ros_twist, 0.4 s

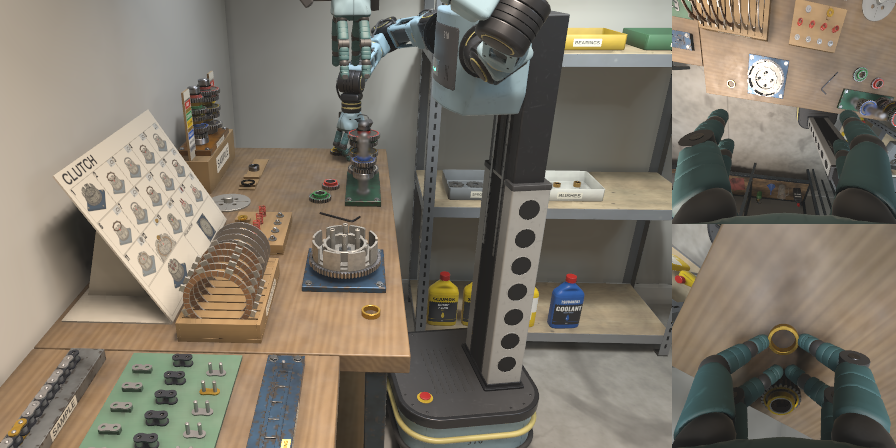R 315 -247 14, 0 0 -100, 85 53 0, 27, tips 18 -22 131, 19 21 131, -19 9 127, -19 -9 127. L 404 380 387, 0 0 -100, 0 -100 0, 112, tips 19 66 131, 19 -66 131, -19 -66 131, -19 66 131. Base. Camera 545 1430 561, -10 -90 -42, -99 11 0

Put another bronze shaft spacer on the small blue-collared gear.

right_twist: {linear: {x: 0.002, y: 0.035, z: 0.073}, angular: {x: 0.00, y: 0.00, z: -0.05}}
right_gripper: {position: 0.014}
right_thumb: {thumb_x: 0.000, thumb_y: -0.011, thumb_z: 0.004}
right_index: {index_x: 0.000, index_y: 0.015, index_z: 0.006}
right_middle: {middle_x: 0.000, middle_y: 0.013, middle_z: 0.005}
right_ring: {ring_x: 0.000, ring_y: -0.013, ring_z: 0.005}
left_twist: {linear: {x: 0.000, y: -0.001, z: 0.000}, angular: {x: 0.00, y: 0.00, z: 0.00}}
left_gripper: {position: 0.112}
left_thumb: {thumb_x: 0.000, thumb_y: 0.000, thumb_z: 0.000}
left_index: {index_x: 0.000, index_y: 0.000, index_z: 0.000}
left_middle: {middle_x: 0.000, middle_y: 0.000, middle_z: 0.000}
left_ring: {ring_x: 0.000, ring_y: 0.000, ring_z: 0.000}
cmd_vel: {linear: {x: 0.000, y: 0.000}, angular: {z: 0.000}}
